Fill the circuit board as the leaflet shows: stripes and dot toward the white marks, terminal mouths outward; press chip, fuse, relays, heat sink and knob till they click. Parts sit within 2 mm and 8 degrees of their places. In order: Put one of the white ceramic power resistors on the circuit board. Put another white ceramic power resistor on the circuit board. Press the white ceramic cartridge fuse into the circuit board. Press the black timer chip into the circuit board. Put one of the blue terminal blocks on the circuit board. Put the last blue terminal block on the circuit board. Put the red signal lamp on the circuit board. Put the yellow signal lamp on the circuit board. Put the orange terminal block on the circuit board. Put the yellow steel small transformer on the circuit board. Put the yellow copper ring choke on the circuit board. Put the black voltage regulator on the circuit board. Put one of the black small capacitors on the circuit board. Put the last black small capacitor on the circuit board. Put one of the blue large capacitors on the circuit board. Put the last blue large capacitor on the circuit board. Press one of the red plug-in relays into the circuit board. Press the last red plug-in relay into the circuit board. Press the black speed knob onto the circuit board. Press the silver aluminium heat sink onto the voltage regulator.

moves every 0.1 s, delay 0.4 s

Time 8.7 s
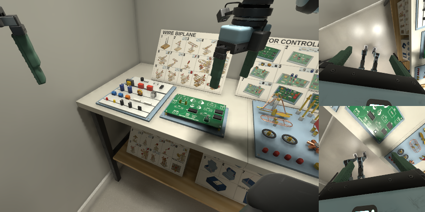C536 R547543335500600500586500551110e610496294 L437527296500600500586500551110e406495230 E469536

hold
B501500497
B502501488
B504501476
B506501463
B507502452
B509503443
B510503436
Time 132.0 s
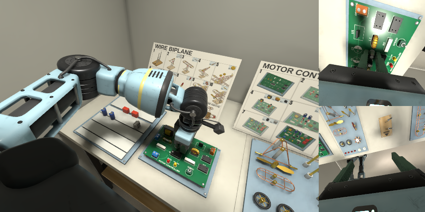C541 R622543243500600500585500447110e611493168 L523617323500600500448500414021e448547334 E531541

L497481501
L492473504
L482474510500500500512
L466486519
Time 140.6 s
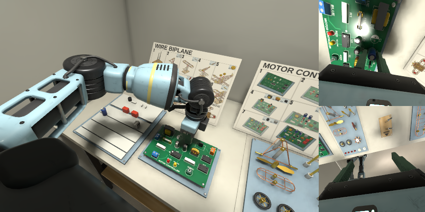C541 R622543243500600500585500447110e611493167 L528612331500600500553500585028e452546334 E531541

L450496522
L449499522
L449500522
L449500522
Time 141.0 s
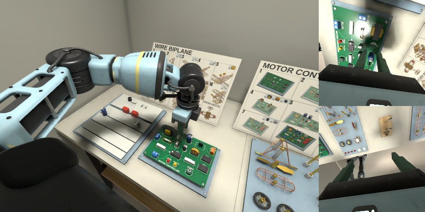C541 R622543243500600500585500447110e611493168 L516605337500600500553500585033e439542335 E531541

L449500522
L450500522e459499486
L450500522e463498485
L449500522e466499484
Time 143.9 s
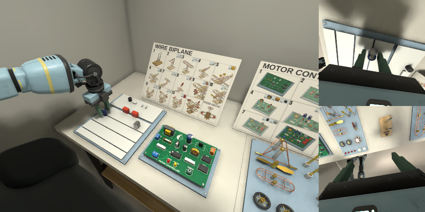C541 R622544243500600500585500447110e611493168 L435618373500600500552500585033e386547315 E531541

hold
L500500500500500500494
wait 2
L500490500
L503479499
L512469495e500489501
L522465490e505490504
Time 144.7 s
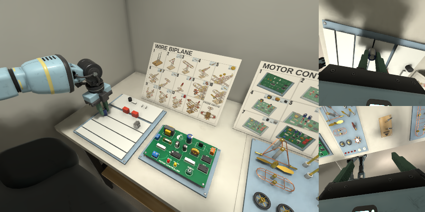C541 R622544243500600500585500447110e611493168 L435618373500600500552500585020e386547315 E531541

L535469485e511493509
L543480482e514494511
L548492480e520496515
L550497480
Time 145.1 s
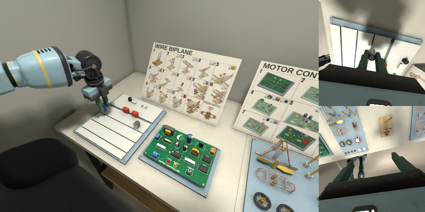C541 R622543243500600500585500447110e611493168 L440605370500600500552500585020e386543315 E531541

L550500479
L550501479
L550500479
L549500479e535496516
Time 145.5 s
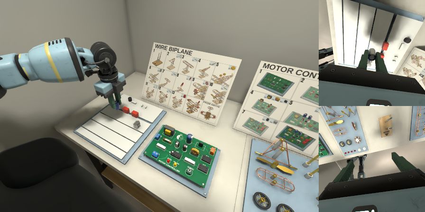C541 R622544243500600500585500447110e611493168 L460600362500600500552500585020e394542321 E531541

L549500479e537495515
L550500480e541498514
L550500479e542499512
L550499479e543497509
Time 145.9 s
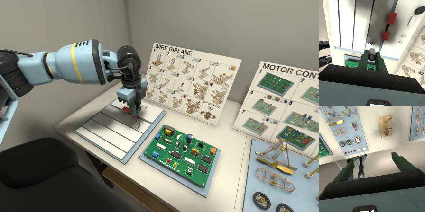C541 R622544243500600500585500447110e611493168 L481600353500600500552500585020e408541328 E531541

L549500479
L547501480
L537509485
L526515490
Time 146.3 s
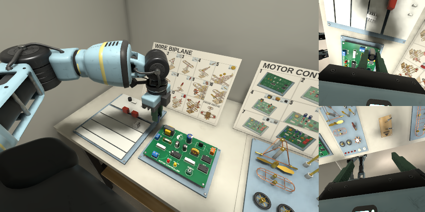C541 R622543243500600500585500447110e611493168 L503600344500600500552500585020e426540333 E531541

L512521495
L503521499
L500516500
L500509500
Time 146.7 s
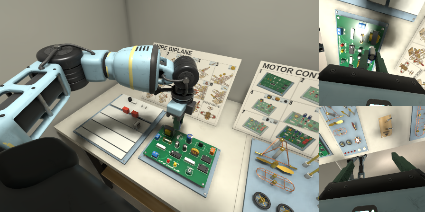C541 R622544243500600500585500447110e611493168 L519604337500600500552500585020e442542335 E531541

L500504500
hold
hold
L500503500
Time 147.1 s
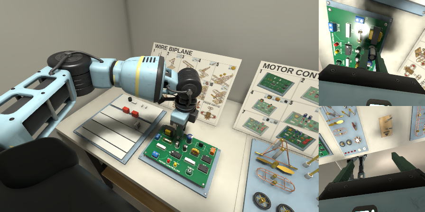C541 R622543243500600500585500447110e611493168 L520611336500600500552500585020e444545335 E531541

L500506500
L500507500
L500506500
L500505500
L500505500
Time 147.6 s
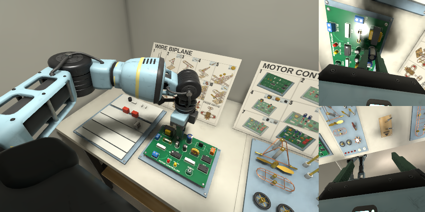C541 R622543243500600500585500447110e611493168 L520612336500600500552500585020e444546335 E531541

hold
hold
hold
L500501500500500500510
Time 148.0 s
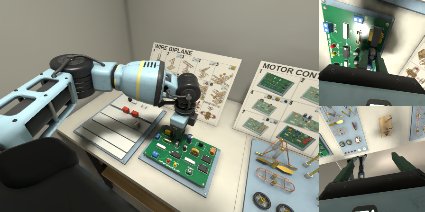C541 R622543243500600500585500447110e611493168 L520614336500600500552500585020e444547334 E531541

L500501500500500500508
hold
hold
L500496500
L500489500
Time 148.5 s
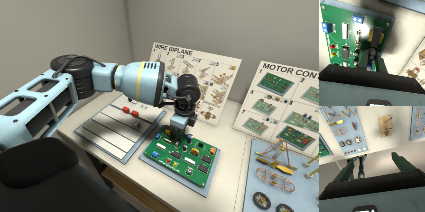C541 R622543243500600500585500447110e611493168 L520615336500600500552500585030e444547335 E531541

L497482502
L491477506
L479479514e480487500
L466489523e468491499
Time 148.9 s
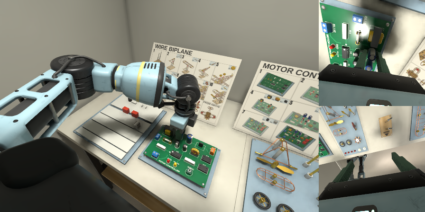C541 R622543243500600500585500447110e611493168 L520614336500600500552500585028e444546334 E531541

L457498529
L455501530
L456500531
L456500530
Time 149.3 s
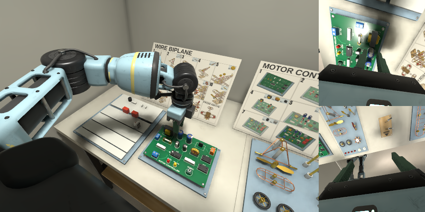C541 R622544243500600500585500447110e611493168 L514605341500600500552499585028e435542335 E531541

L456501530
L456502530
L460506527e477500492
L467511523e482501493
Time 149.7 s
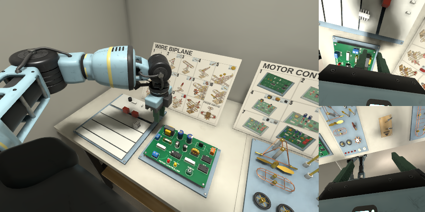C541 R622544243500600500585500447110e611493168 L495605354500600500552500585028e419543332 E531541

L476513517e490503496
L485515510
L493511505
L498506501
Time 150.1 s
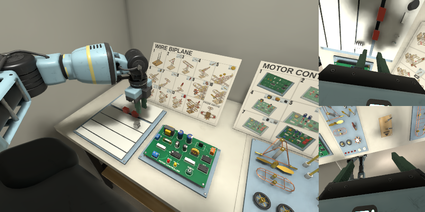C541 R622543243500600500585500447110e611493168 L477607366500600500552500585028e409544329 E531541

hold
hold
hold
hold
